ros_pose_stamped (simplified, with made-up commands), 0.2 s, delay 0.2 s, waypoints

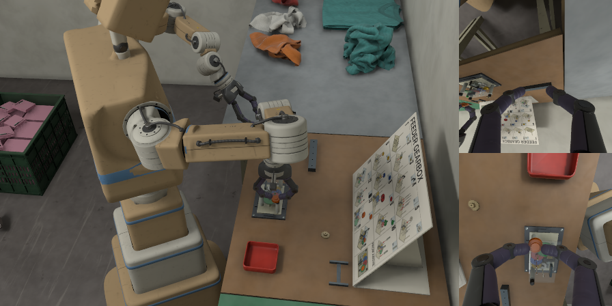R 339 -230 80, 1 0 -100, -88 48 -1, 16, tips 0 -17 131, 0 16 131. L 409 113 108, 46 -46 -76, 71 71 0, 35, tips 0 26 146, 0 -25 147. Base. Camera -66 -1200 1196, 21 72 -66, 94 -33 -7
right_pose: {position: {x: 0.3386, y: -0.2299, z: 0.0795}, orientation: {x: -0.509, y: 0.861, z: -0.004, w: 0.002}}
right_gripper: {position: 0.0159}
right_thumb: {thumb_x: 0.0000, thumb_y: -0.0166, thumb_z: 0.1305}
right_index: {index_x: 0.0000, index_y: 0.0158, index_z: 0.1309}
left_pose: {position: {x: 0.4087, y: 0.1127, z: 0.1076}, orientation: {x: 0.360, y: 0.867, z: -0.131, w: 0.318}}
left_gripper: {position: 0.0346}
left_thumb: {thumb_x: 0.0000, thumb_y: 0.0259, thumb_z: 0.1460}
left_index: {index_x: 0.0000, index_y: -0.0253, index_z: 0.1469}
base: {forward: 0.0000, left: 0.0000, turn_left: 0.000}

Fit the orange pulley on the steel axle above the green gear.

right_pose: {position: {x: 0.3346, y: -0.1892, z: 0.0734}, orientation: {x: -0.506, y: 0.862, z: -0.003, w: -0.001}}
right_gripper: {position: 0.0012}
right_thumb: {thumb_x: 0.0000, thumb_y: -0.0077, thumb_z: 0.1254}
right_index: {index_x: 0.0000, index_y: 0.0033, index_z: 0.1238}
left_pose: {position: {x: 0.4088, y: 0.1125, z: 0.1080}, orientation: {x: 0.362, y: 0.866, z: -0.133, w: 0.318}}
left_gripper: {position: 0.0344}
left_thumb: {thumb_x: 0.0000, thumb_y: 0.0260, thumb_z: 0.1459}
left_index: {index_x: 0.0000, index_y: -0.0254, index_z: 0.1468}
base: {forward: 0.0005, left: -0.0001, turn_left: 0.001}
